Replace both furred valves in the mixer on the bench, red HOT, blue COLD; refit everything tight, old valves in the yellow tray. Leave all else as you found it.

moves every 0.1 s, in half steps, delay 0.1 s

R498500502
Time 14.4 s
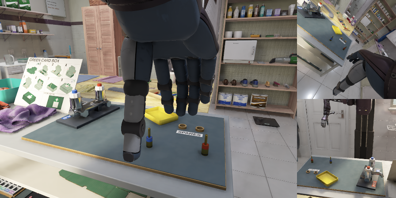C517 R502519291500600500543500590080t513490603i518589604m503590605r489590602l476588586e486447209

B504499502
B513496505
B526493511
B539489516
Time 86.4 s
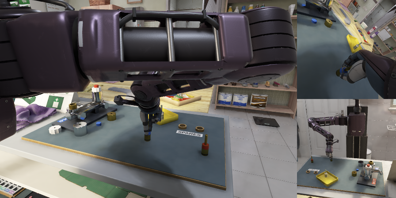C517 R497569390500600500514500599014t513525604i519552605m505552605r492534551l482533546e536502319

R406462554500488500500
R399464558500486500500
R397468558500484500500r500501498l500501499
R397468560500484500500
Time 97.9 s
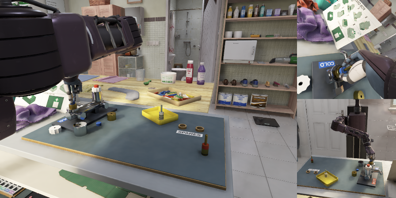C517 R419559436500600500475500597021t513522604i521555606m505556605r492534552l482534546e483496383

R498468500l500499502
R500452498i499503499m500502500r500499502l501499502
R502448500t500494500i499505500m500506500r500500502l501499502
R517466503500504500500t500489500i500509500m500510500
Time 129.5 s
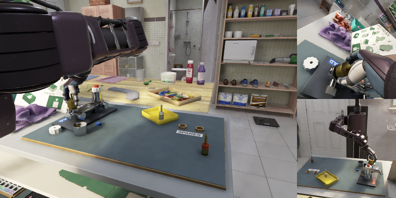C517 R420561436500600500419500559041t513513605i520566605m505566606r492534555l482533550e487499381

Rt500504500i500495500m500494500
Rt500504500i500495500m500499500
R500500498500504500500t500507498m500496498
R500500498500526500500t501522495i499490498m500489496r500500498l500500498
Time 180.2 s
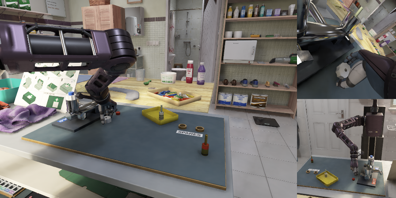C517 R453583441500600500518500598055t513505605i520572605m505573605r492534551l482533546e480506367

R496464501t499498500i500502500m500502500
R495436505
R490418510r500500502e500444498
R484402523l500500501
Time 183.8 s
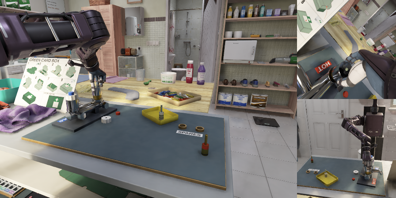C517 R437552469500600500518500598043t512510604i520566605m505566605r492534551l482533546e460491386

R498436500
R498446498
R496462499r500501498l500501499e496478499
R496480499
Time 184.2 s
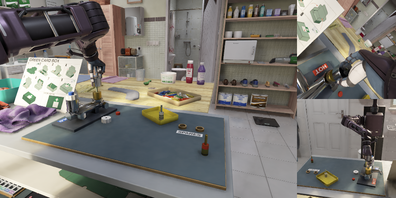C517 R438542469500600500518500598043t512510604i520566605m505566605r492534549l482533544e460487385

hold
hold
R516492499
R536490497500502500500i500492499r499501499l500501499
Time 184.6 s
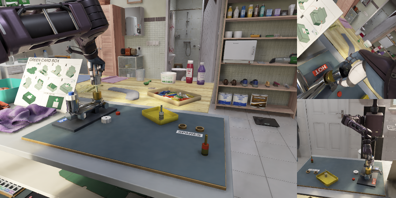C517 R437541469500600500517500598043t512510604i520566605m505566605r492535548l482534544e460485384

R566504494500508500500
R586528492502514500500
R598556492502518502500e533534482
R597572494504518501500e529542482
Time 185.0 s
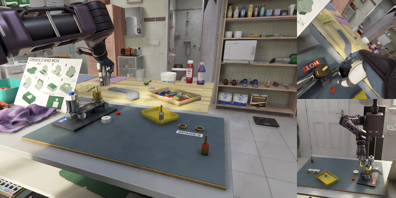C517 R453545468499600501525500597043t512510604i521565605m505566605r491535547l482535543e466489381

R590586493502518502500e520550490
R582590495502518502500e513556493
R576592494502520502500e506560499
R568590493504518501500e501562504
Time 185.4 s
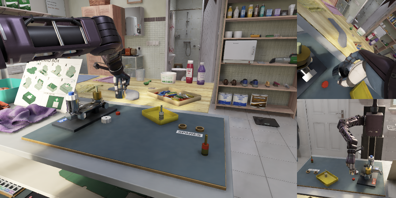C517 R468560467498600502535499594043t512510604i521565605m505566605r491535547l482535543e469497380

R550580495502514500500
R532564496502508500500t501512499i499494500m500494499
R512548498t500504500i500498500m500498500
R504534499t500499500i500501500m500501500
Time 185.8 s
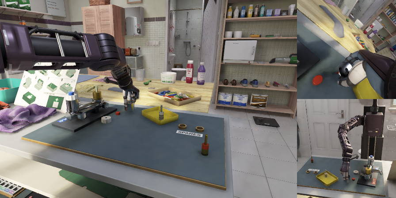C517 R478576467497600504542498591044t512509604i521566606m505566605r491535547l482535543e468509380

R498516498t500497500i500503500m500503500
R498504498t500495500i500505500m500505500
R498500498t500493500i500508500m500508500r500500503l500499503
Rt500497500m500506500r500499503
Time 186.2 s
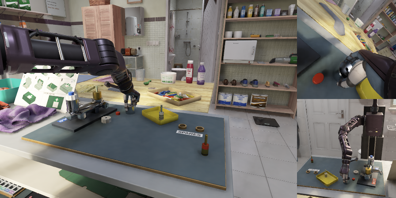C517 R478578467498600504542498591052t512505605i521570606m505570605r491535547l482535543e467511381

Ri499504500r500499506l501498505
R498488498i499501500l500500503
R498472498l500500502
R492452500500504500500t501505500i500496500m500496500r500500503l500499503
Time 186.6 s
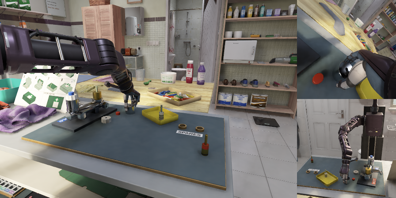C517 R478577467498600504542498591059t512503605i520575606m505575605r491534553l482534548e467510380

R478438500500508500500l501499502
R462432501498518498500t500501500i500501500m500499500e499446504
R447430502498528498500t500508500i500497500m500496500r500500499e484440513
R437432502498536498500t500501500i500501500m500499500r500499500
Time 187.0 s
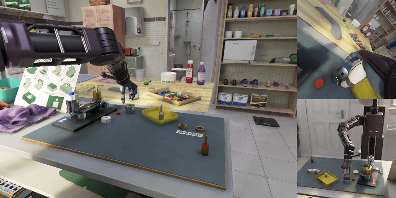C517 R474567467498600503549498587053t513507605i520573606m505572605r491534555l482533550e468503380

R431434503498538498500t501511499i500494500m500494499r500500499l500500499
R427438504498538498500t500497500i500499500m500501500r500500501l500500501
R425442504496538501500l500500501
R421446503496538501500
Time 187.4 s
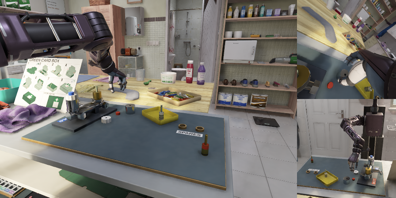C517 R461554468500600502569498572045t513512604i520569606m505569605r491534555l482533550e462494385

R419452503498538498500
R417464503498536498500e423478535
R417476503498534498500e417488536
R429490503498526500500e426494530
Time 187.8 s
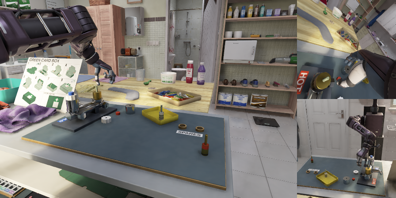C517 R444546469500600501586500551050t512508605i520570606m505571605r491534556l482533551e446488393

R449506501498514500500e449502520
R471510499500506500500e472502511
R487508498
hold
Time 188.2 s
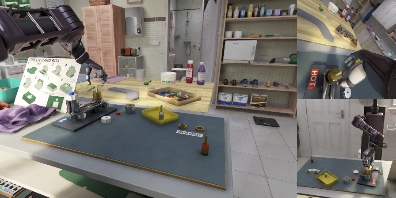C517 R437547469500600500590500544050t512508605i520570606m505571605r491534556l482533551e439488395

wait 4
R500498498
hold
hold
hold
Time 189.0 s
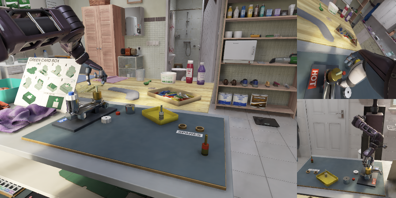C517 R438547469500600500589500545050t512508605i520570606m505571605r491534556l482533551e439488395

R498514498
R498530498
R498550498
R500556498t500505500i500496500m500495500
R498554498
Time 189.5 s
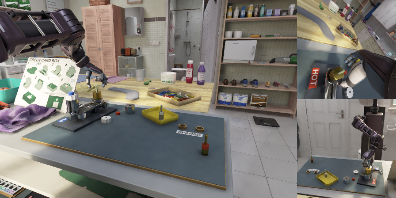C517 R438552469500600500589500545050t512508605i520570606m505571605r491534556l482533551e439491396

R498542498i500496500m500495500
R498524498t500504500i500495500m500495500
Rt500499500i500495500m500495500
Ri500494500m500495500
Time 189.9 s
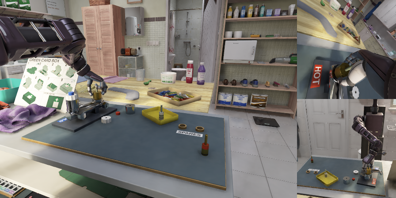C517 R437561469500600500589500545040t513512605i520565606m505565605r491534556l482533551e439497396

Ri500494500m500494500
Rt501517497i499492498m500493497r500500499l500500499
Rt502531492i498486496m500487495r500500497l501500498
Rt504543483i497479493m499481491
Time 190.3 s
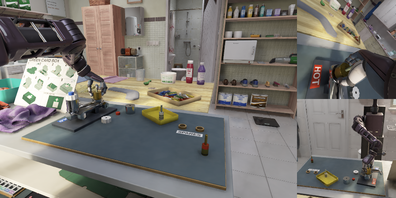C517 R438561469500600500589500545035t513513604i520561605m505561605r491534555l482533550e439497396

R498498498t504542483i498479493l501500498
R498498498500494500500t504543482i498476492m500478491r500500498l501500498
R500498498500466500500r500500498
R498498498500434500500r500500498l500500498
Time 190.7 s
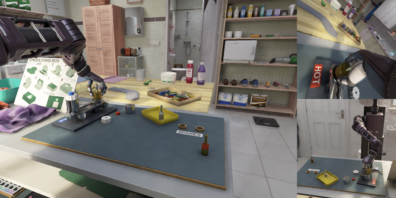C517 R438561469500600500586500551033t512514604i522559605m507561605r492534552l483533547e441496396

R498500498500414500500e583498466
R498498498500408500500t507543481i495478492m497478490r500500498l500500498
R498498498500408500500
R497498496500408500500
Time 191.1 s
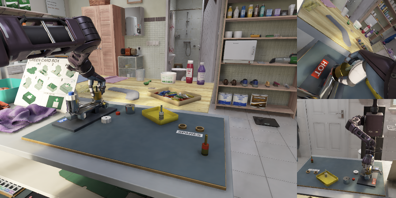C517 R438561469500600500550500586033t512515604i523559605m506561605r492534550l482533545e452496391

R497498496500408500500r500501498l500501498
R497498496500412500500
R500498498502440500500
hold
